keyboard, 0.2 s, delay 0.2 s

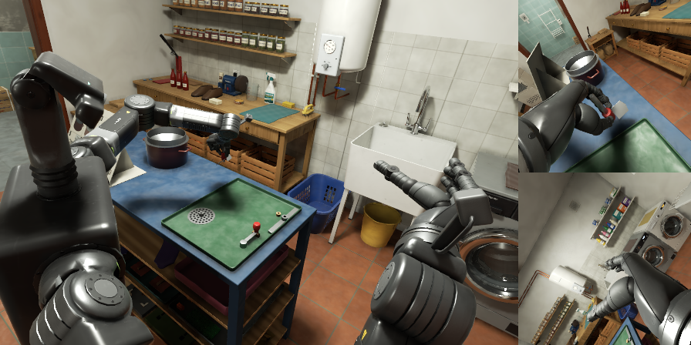R 253 192 396, -12 -15 98, 99 -1 12, 96, tips 15 -12 123, 21 106 124, 4 106 125, -13 107 122, -28 104 102. L -106 552 1147, 15 95 27, 69 10 -72, 14, tips 16 -31 124, 24 -59 125, 6 -60 125, -10 -43 56, -22 -42 51. Base. Camera 1591, 4 48 87, 100 -8 0

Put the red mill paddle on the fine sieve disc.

L> a36 r10 w27 q1 x14 thumb -2 0 0
